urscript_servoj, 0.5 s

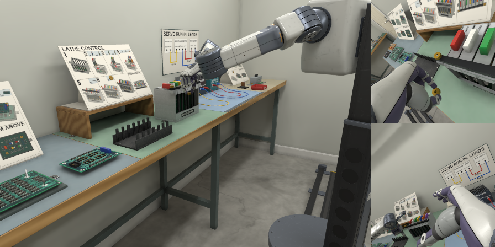R joints 124 89 -131 123 -164 -21 -43, 470 -204 1233, 2 97 -23, 95 5 32, 96, tips 15 -12 123, 21 106 124, 4 106 125, -13 107 122, -28 104 102. L joints 53 51 -55 104 34 -115 110, 534 370 985, 0 0 -100, -24 -97 0, 7, tips 15 -30 124, 16 -60 125, 6 -45 62, -10 -42 56, -22 -42 51. Torso joints 766. Base. Camera -468 1159 1216, 76 -58 -29, -61 -79 -1
servoj([2.1648, 1.5452, -2.2914, 2.1438, -2.8704, -0.3673, -0.7457]) # right
rq_move(0) # right
set_thumb([0.015, -0.012, 0.123]) # right
set_index([0.021, 0.106, 0.124]) # right
set_middle([0.004, 0.106, 0.125]) # right
set_ring([-0.013, 0.107, 0.122]) # right
set_little([-0.028, 0.104, 0.102]) # right
servoj([0.9171, 0.8976, -0.9668, 1.8235, 0.5959, -2.0146, 1.9188]) # left
rq_move(236) # left
set_thumb([0.015, -0.030, 0.124]) # left
set_index([0.016, -0.060, 0.125]) # left
set_middle([0.006, -0.045, 0.062]) # left
set_ring([-0.010, -0.042, 0.056]) # left
set_little([-0.022, -0.042, 0.051]) # left
set_torso([0.766])
set_base([0.000, 0.000, 0.0000])

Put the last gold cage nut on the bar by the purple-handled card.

servoj([2.1647, 1.5466, -2.2920, 2.1442, -2.8716, -0.3679, -0.7455]) # right
servoj([1.2586, 0.6452, -1.2368, 1.5744, 0.7161, -1.9897, 1.9163]) # left
rq_move(255) # left
set_thumb([0.016, -0.041, 0.121]) # left
set_index([0.017, -0.049, 0.122]) # left
set_ring([-0.010, -0.041, 0.057]) # left
set_little([-0.021, -0.041, 0.051]) # left
set_base([0.000, 0.000, 0.0004])
